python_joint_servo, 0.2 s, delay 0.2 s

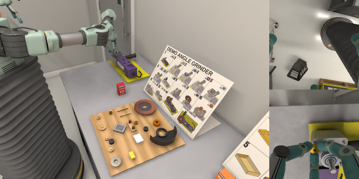R joints 80 39 -73 61 -141 117 -124, 616 -351 112, 0 0 -100, 27 -96 0, 12, tips 0 -12 146, 13 8 146, -13 8 146. L joints 115 49 -83 116 -112 133 -67, 391 227 338, 0 0 -100, 0 -100 0, 142, tips 0 82 147, 71 -41 147, -71 -41 147. Torso joints 402. Base. Camera -449 -882 663, 75 25 -61, 32 -95 0
right.servo_j([1.398, 0.674, -1.280, 1.067, -2.460, 2.035, -2.160])
right.gripper.move(0.012)
right.move_thumb(0.000, -0.012, 0.146)
right.move_index(0.013, 0.008, 0.146)
right.move_middle(-0.013, 0.008, 0.146)
left.servo_j([2.006, 0.848, -1.447, 2.023, -1.957, 2.318, -1.168])
left.gripper.move(0.142)
left.move_thumb(0.000, 0.082, 0.147)
left.move_index(0.071, -0.041, 0.147)
left.move_middle(-0.071, -0.041, 0.147)
torso.move(0.402)
base.move(0.000, 0.000, 0.000)

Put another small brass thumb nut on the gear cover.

right.servo_j([1.392, 0.673, -1.277, 1.066, -2.460, 2.029, -2.156])
right.gripper.move(0.000)
right.move_thumb(0.000, -0.005, 0.143)
right.move_index(0.002, 0.003, 0.141)
right.move_middle(-0.001, 0.003, 0.140)
left.servo_j([2.005, 0.848, -1.448, 2.022, -1.957, 2.317, -1.168])
